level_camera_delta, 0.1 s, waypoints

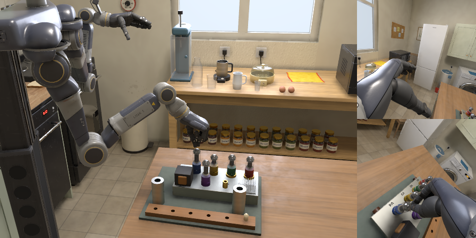R 58 619 1116, 0 100 -1, 99 0 11, 0, tips 14 41 125, 17 50 125, 7 44 68, -10 41 60, -21 40 55. L -176 286 1521, 68 55 -50, -73 38 -57, 96, tips 15 12 123, 21 -106 124, 4 -106 125, -13 -107 122, -28 -104 102. Base. Camera 797, -1 42 91, 100 2 0

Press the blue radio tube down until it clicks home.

R499512503500500500500t500502499i499500500m500500499r500501498l501500501 L501500499500500500500 B501500500
